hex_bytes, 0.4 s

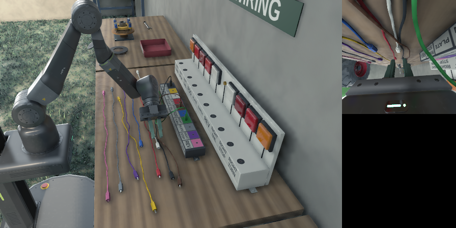R -53 688 823, 19 58 -80, 97 0 23, 20. Base. Camera 1520, 0 58 82, 100 0 0

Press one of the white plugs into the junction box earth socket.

8AC7FE8E5800800800D04800800800
